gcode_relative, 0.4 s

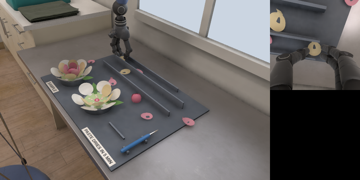R 806 -247 38, 4 -1 -100, 25 97 0, 34, tips 0 -29 177, 15 28 178, -15 28 178. Base. Camera -132 -900 634, 69 41 -60, 53 -85 3

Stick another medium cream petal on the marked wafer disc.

G91 G1 X-0.2 Y-0.2 Z-2.0
